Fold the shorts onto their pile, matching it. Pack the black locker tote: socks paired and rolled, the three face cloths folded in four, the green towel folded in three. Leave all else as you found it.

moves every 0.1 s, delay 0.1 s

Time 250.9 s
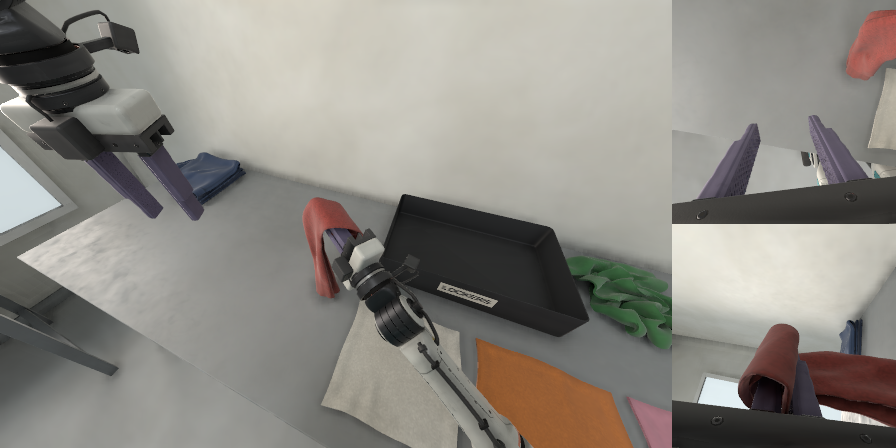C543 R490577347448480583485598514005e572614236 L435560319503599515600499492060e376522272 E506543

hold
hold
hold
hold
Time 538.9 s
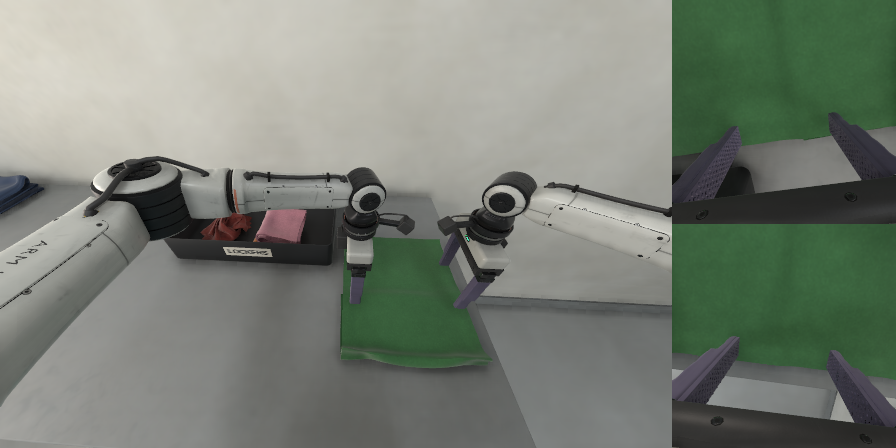C543 R571622327500600500505500600107e618546270 L511623330500600500495500400106e440543308 E506543

L500502500
hold
L500501500
hold
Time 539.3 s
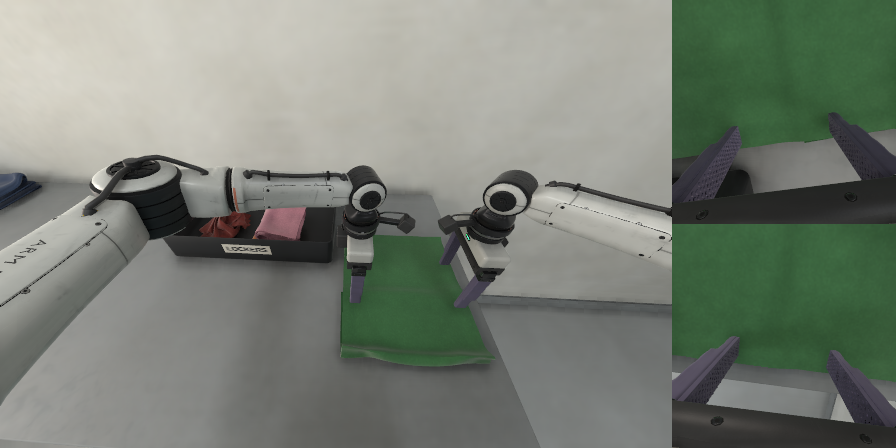C543 R571622327500600501505499600107e618547269 L511622330500600500495500400106e440544308 E506543

R500500500500500500497
R500501500499500500497 L500501500
R500503499499500500492 L500503499499500500493
R500505499498500500500 L500505499498500500500
R500506499498500500495 L500506498498500500489
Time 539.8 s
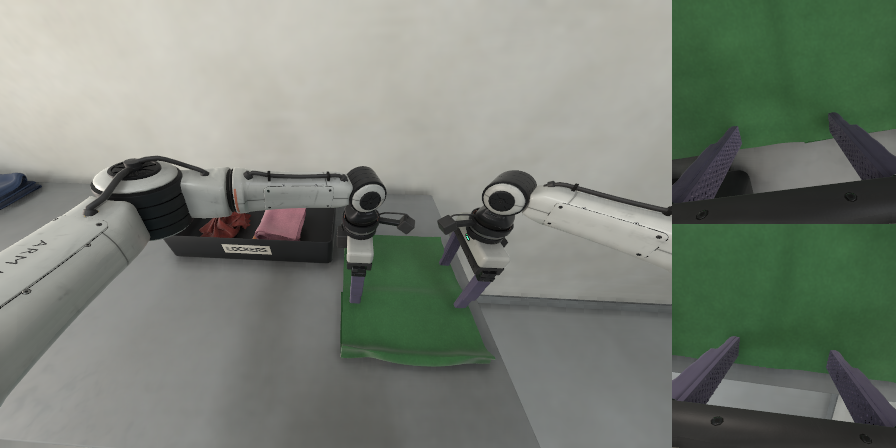C543 R571623327500600499505501600099e618548270 L511623330500600499495499400106e440545308 E506543

R500507499498500500500 L500507499498500500500
R500507500 L499507499498500500500
R500506500499500500500 L500506499
R500505500 L500505500
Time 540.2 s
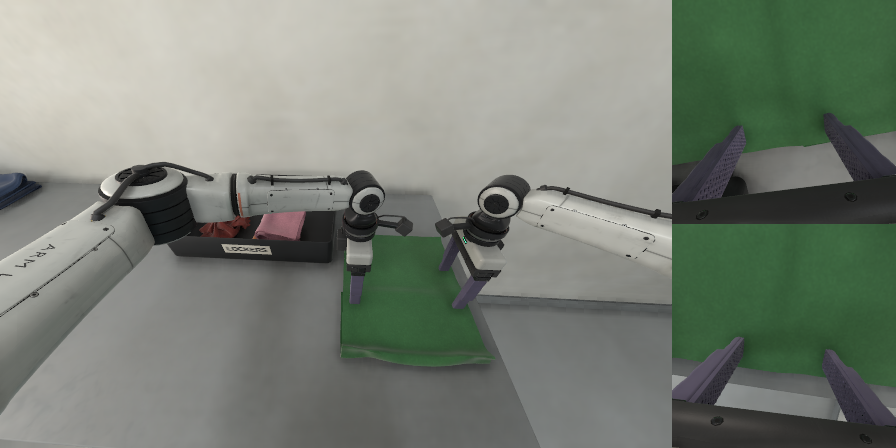C543 R571626327500600497505503600096e617549271 L511626329500600496495496400095e441546308 E506543

R500504500 L500504500
R500504500 L500504500
R500504500 L500503500
L500503500
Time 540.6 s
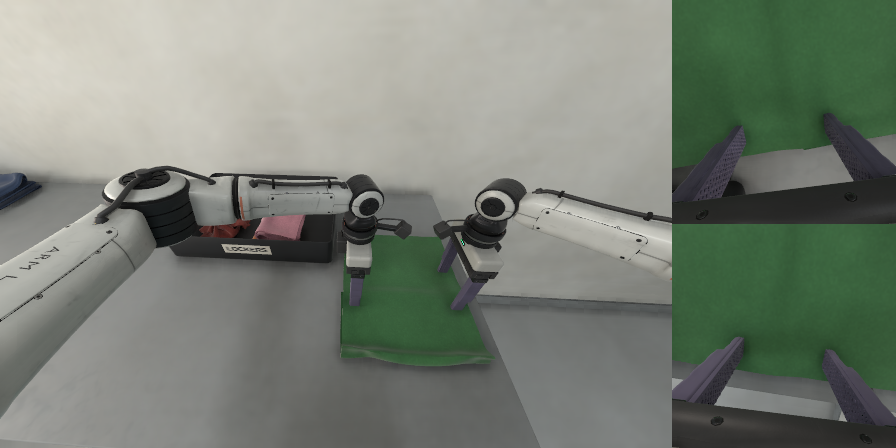C543 R571627327500600496505504600096e617550271 L511627329500600496495496400095e441548308 E506543

hold
hold
R500503501500500500493 L500502502500500500493
R500502503500500500490 L500503503500500500490
R500502504500500500490 L500503504499500500490
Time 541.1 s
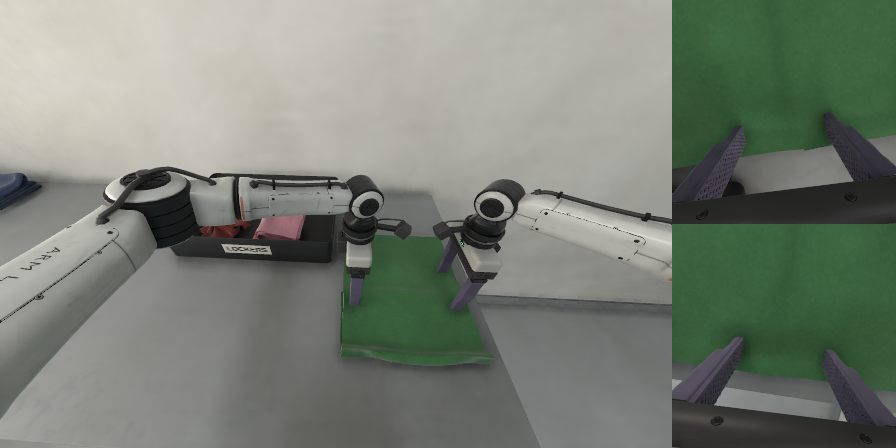C543 R571628327500600496505504600096e617550271 L511628330500600496495496400095e441548308 E506543

R501503504499500500490 L500502505
R501502504499500500490 L500502505
R501502504500500500490 L500503504500500500490
R500502504500500500490 L500503504500500500490
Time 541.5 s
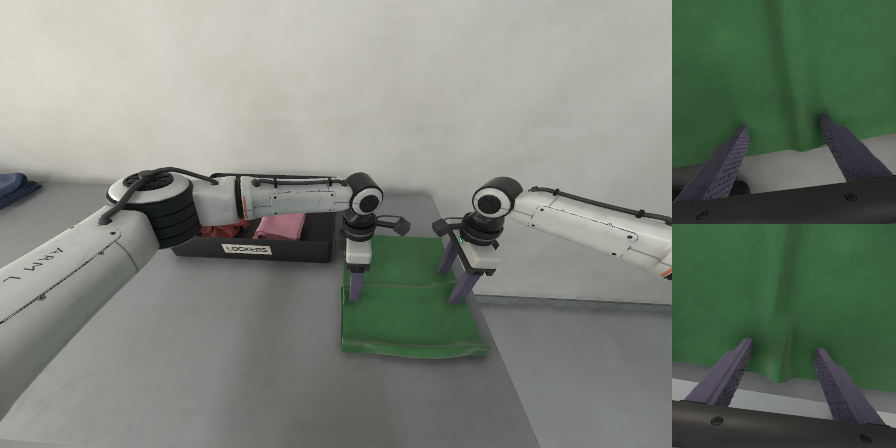C543 R571628329500600495505505600070e615550273 L511628332500600496495496400076e442548308 E506543

R500502504500500500490 L500502503500500500490
R501502505 L500502504499500500490
R501502505500500500490 L500502504499500500490
R500502505500500500490 L501503504500500500490
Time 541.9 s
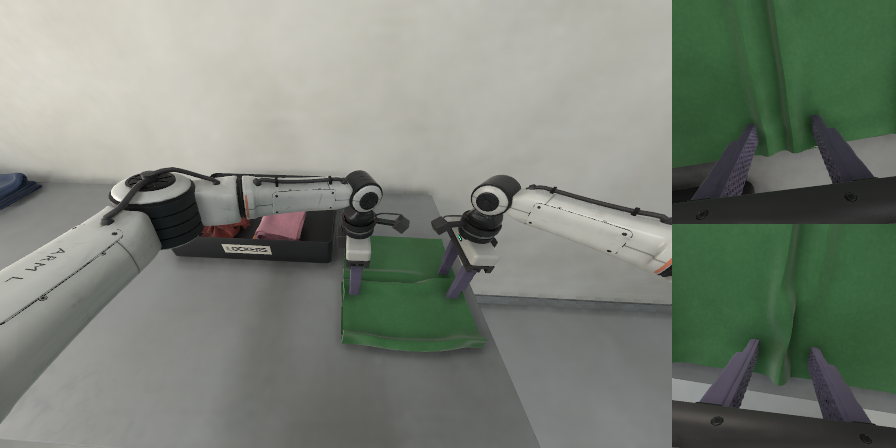C543 R571628331500600495505505600050e614550274 L511628333500600495495495400056e443548308 E506543

R500502504500500500496 L500503504500500501490
R500502504 L500502505
R500502505500500500490 L500502504500500500490
R500502505 L500503505500500500490
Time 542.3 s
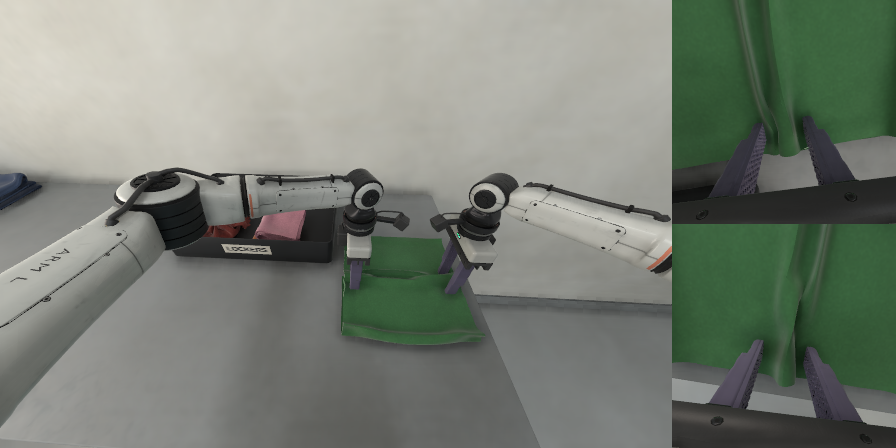C543 R571628332500600495505505600049e613550275 L511628335500600495495495400036e444548308 E506543

R501502504500500500490 L500503505500500500495
R501502504499500500490 L500502504
R500502505499500500490 L500502504500500500491
R500502504500500500494 L500503505
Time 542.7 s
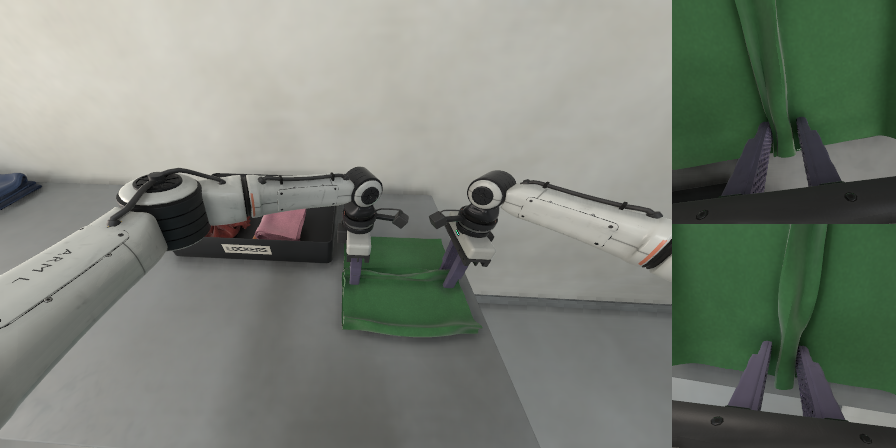C543 R571628334500600493505507600029e612550276 L511628337500600494495494400023e445549308 E506543

R500502504500500500490 L500503504500500500494
R501502504 L500502504
R501502504500500500490 L500503505500500500491
R501502505500500500490 L500503505500500500491
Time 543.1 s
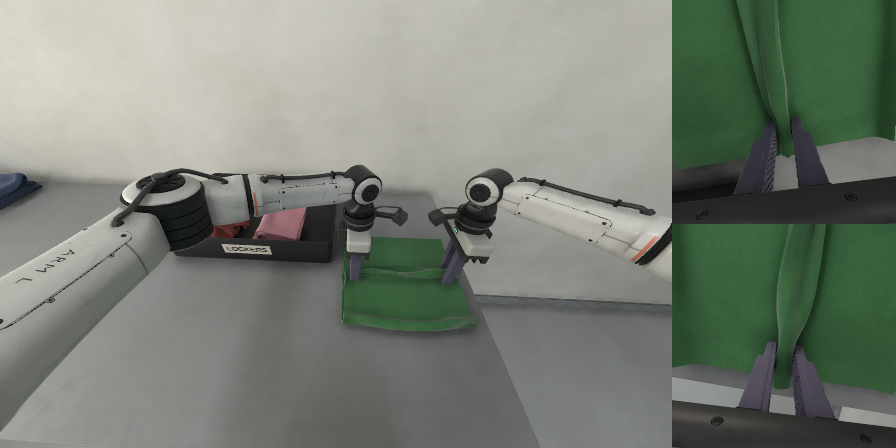C543 R571628335500600493505507600014e611550277 L511628338500600494495494400015e446549308 E506543

R500503505500500500493 L500502505500500500493
R500503506500500500493 L500503506500500500493
R501502506500500500494 L500503506499500500493
R501502504500500500494 L500502504500500501493
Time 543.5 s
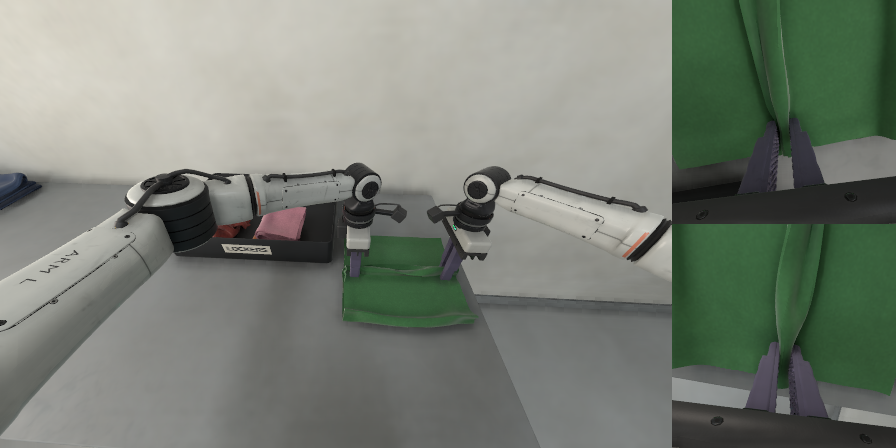C543 R571628337500600492505508600011e609551278 L511628340500600493495493400013e447549308 E506543

R500503502500500500495 L500503502500500501493
hold
hold
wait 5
R500500501501500500500 L500500501
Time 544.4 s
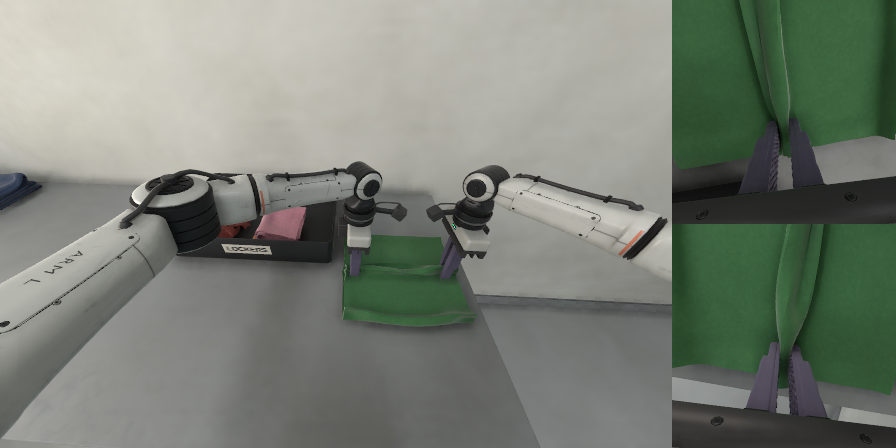C543 R571628338500600492505508600011e609551279 L511628341500600492495492400013e448549307 E506543

R500497501 L500498501501501500500
R501493500501500500500 L499493500
R500489500501500500500 L499488500501500500500
R500485500501500500500 L500485500
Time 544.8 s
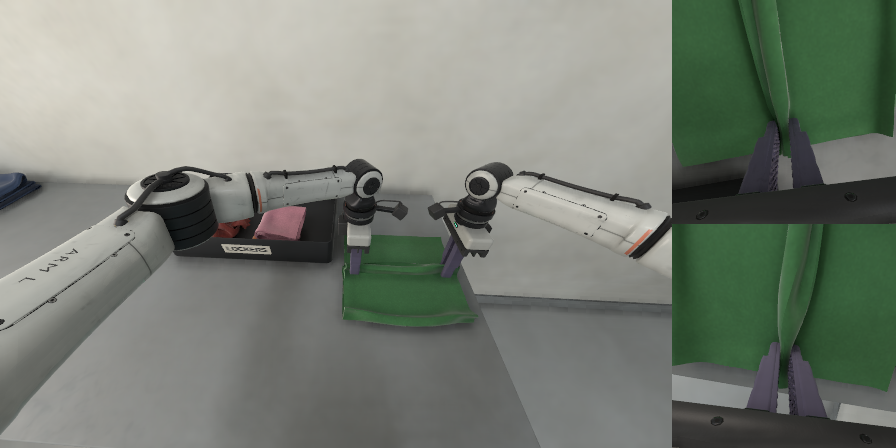C543 R571625338500600493505507600011e609550278 L511625340499600494495494400013e447548307 E506543

R500483500501500500500 L501484500501500500500e498489501
R500483500501500500500 L500483500e497488501
R500482500501500500500 L500482500501500500500e495489500
R500481500502500500500 L500481500e496490500
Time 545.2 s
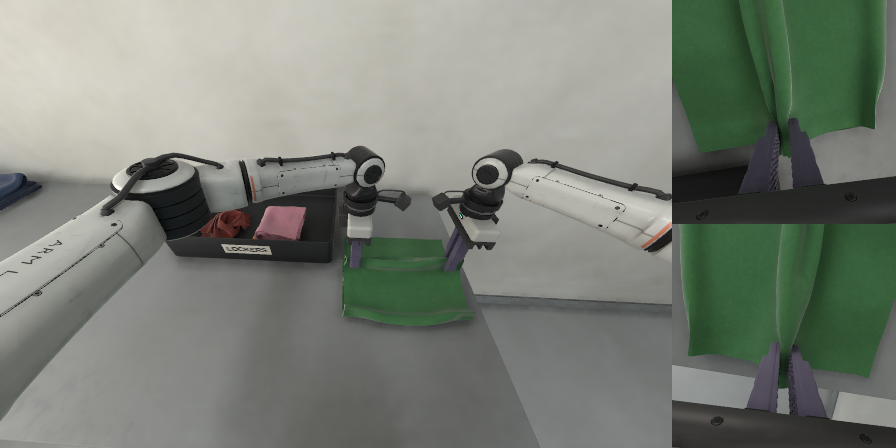C543 R571617338500600495505505600011e611546277 L511617340500600496495496400013e446543308 E506543

R500480500 L500480500501500500500e497488501
R500478500501500500500e503490498 L500478500502500500500
R500475501502500500500e504485497 L499475501
R500473501 L500473500501500500500
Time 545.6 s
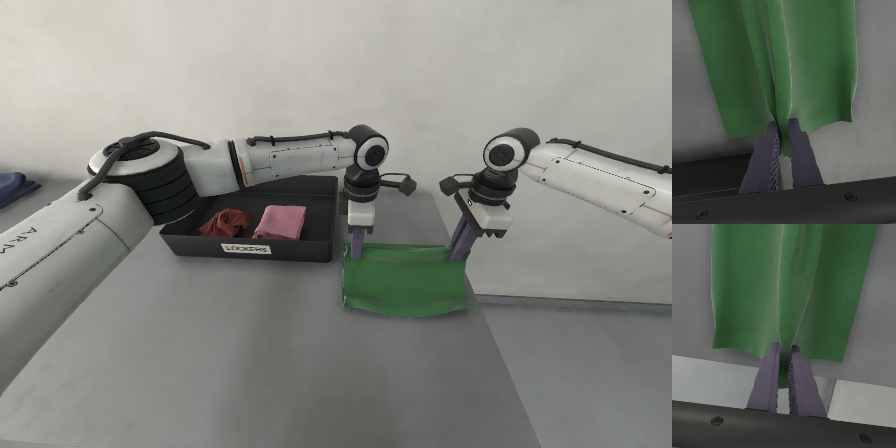C543 R571607338499600499505501600011e613541276 L511607341500600498495498400013e444536308 E506543

R500473500502500499500 L500473500502500500500
R500471501502500499500 L500471501503500500500
R500470501503500500500 L500470501502500500500
R500471502503500500500 L500471502502500500500
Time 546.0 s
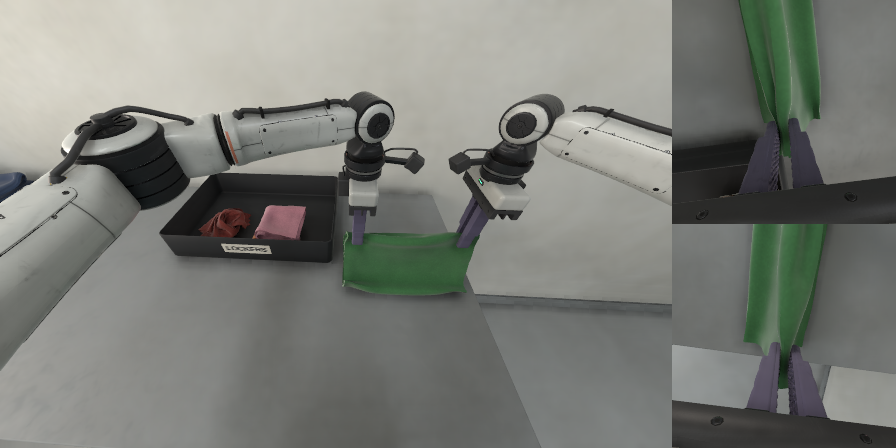C543 R571595338500600501505499600011e613537276 L511595341500600502495502400013e443532308 E506543

R501472502503500500500 L500472502503500500500
R500473502503500500500 L500473502503500500500
R500474501503500500500 L500474502503500500500
R500476502503500499500 L500477502503500500500
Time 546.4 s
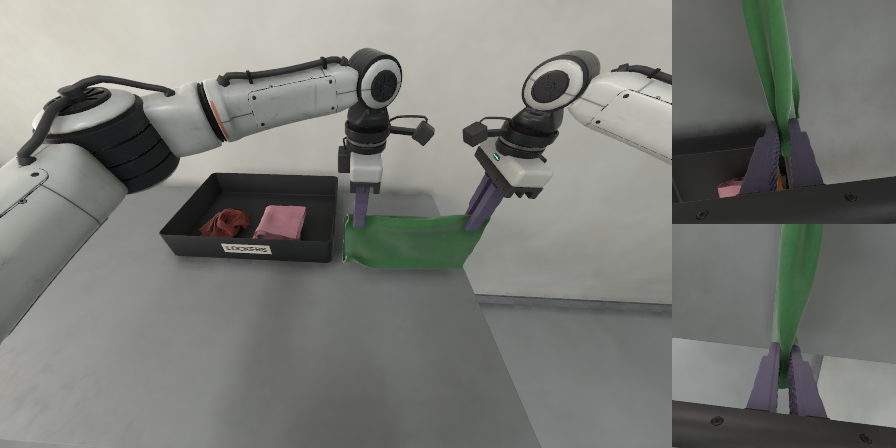C543 R571583339500600506505494600011e614532275 L511583342501600506495506400013e443525307 E506543

R500479502503500499500 L500479502504500500500e498485497
R498481504504500500500 L497481504504500500500
R495482505504501500500 L495482506504501499500
R491483507504502499500 L491483510504502499500
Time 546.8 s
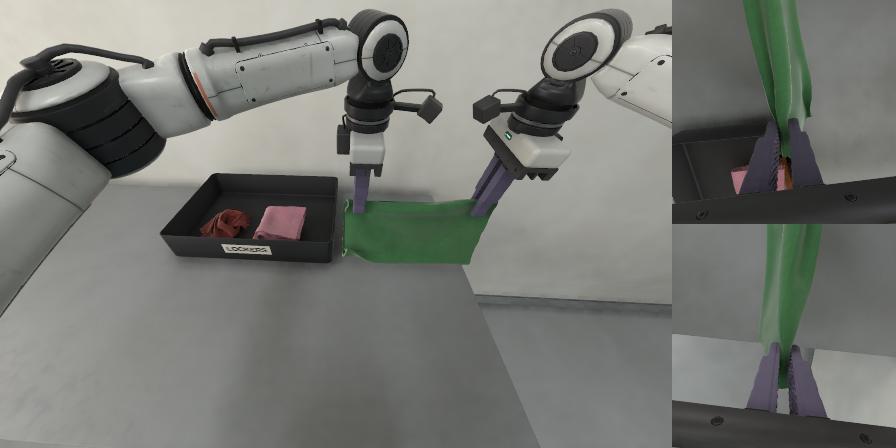C543 R571574340500599512505488599011e613529275 L511574343501599512495512401012e443520306 E506543

R487483509505502499500 L487483513505502499500
R484485510506502499500e491489506 L484485515505502499500
R482487511506502499500 L483487516505502499500
R481490511505502499500 L482490517505502499500
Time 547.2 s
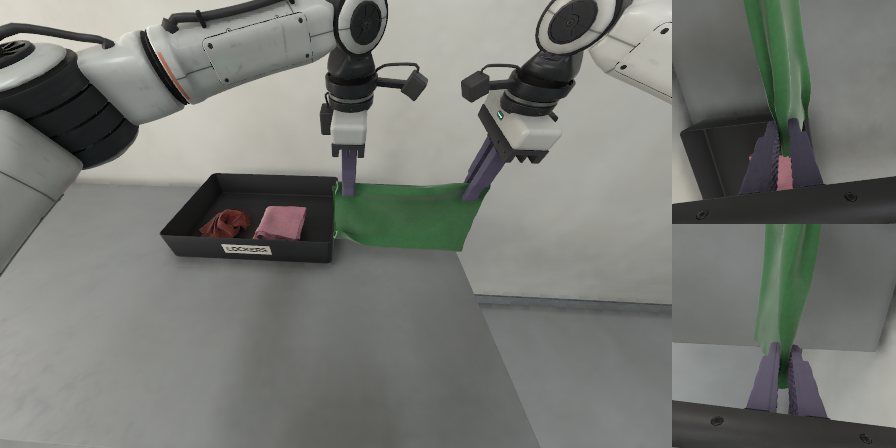C543 R564567344503598519508481598011e610525277 L505567349503598519492519402012e437517305 E506543

R481493512505503499500 L482493517506503499500
R480496514506503499500 L481496519506503499500
R478498515507502499500 L479498521506502499500
R475499517507503499500 L475499524506503499500
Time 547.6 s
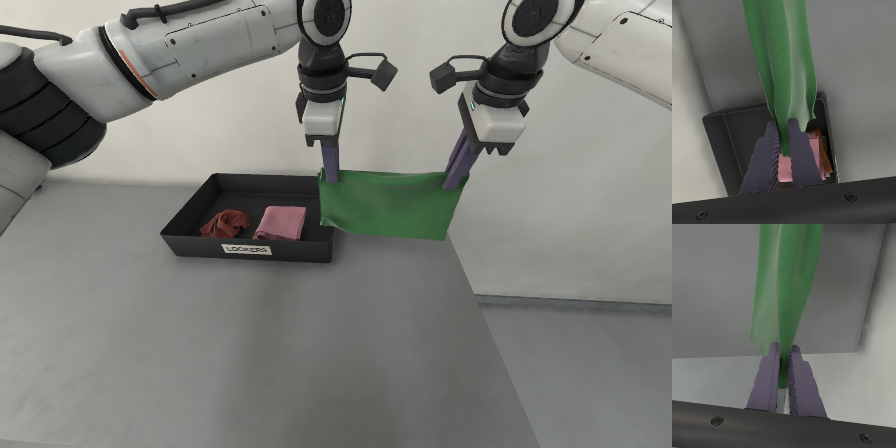C543 R556564350505596527512473596011e604523281 L496564357505596527488527405012e429517305 E506543

R472500519507503499500 L472499526507503499500e477502496
R469499521507503499500 L471499528507503499500e477502495
R468499522508503499500 L470498530508504499500
R468499523508504499500 L469499530508504499500
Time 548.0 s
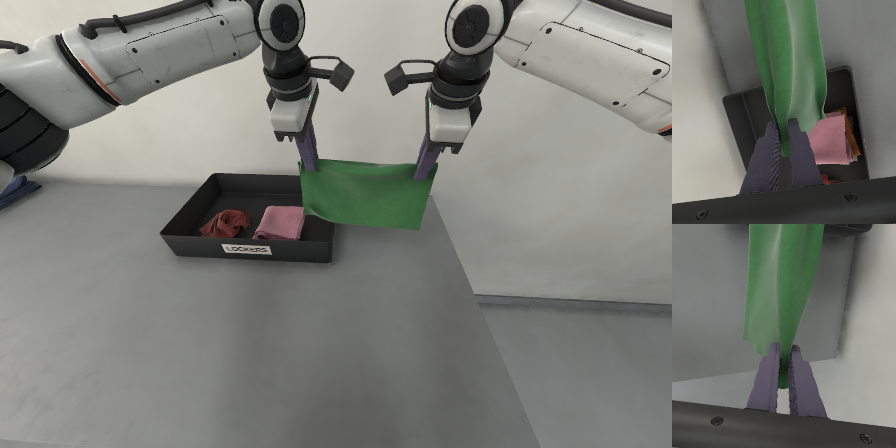C543 R543564359508593536516463592011e594522287 L484564369508593536484537409012e420518303 E506543

R468499522507504499500e470495510 L469499530507503499500
R470499521507503499500 L471499528506503499500
R473499520507502499500 L474499526506503499500
R476499517506502500500 L477499522506502500500
